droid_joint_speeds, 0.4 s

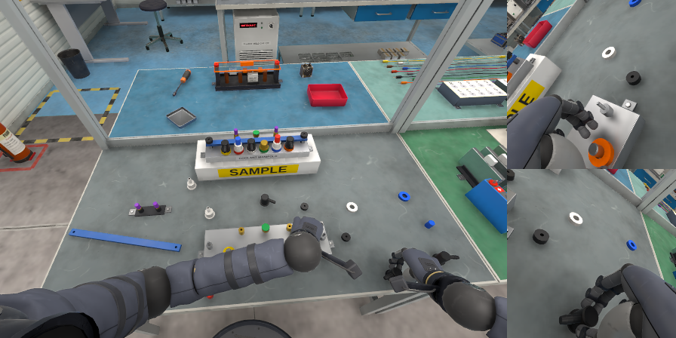R joints -6 78 -46 124 0 -46 85, 351 -344 37, 0 0 -100, 100 -8 0, 17, tips 15 30 124, 24 63 125, 5 62 126, -10 40 63, -21 39 57. L joints 21 4 -68 101 -8 -83 53, 390 -107 51, 0 0 -100, -95 30 0, 45, tips 15 -18 124, 23 -80 125, 7 -75 125, -10 -41 64, -22 -40 58. Torso joints 848. Base. Camera 125 10 694, 62 9 -78, 14 -99 0

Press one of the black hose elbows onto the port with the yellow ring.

[0.25, -0.15, -0.16, 0.24, 0.12, -0.19, -0.40, 0.97, 0.003, 0.006, -0.003, 0.000, -0.005, 0.000, 0.000, -0.003, -0.002, 0.000, 0.000, -0.007, -0.001, 0.000, -0.004, -0.02, 0.39, 0.21, 0.46, 0.19, -0.11, -0.13, 0.55, 0.000, 0.000, 0.000, 0.000, 0.005, 0.000, 0.000, 0.000, 0.000, 0.000, 0.002, 0.003, 0.001, 0.004, 0.006, 0.001, 0.000, 0.000, 0.000]
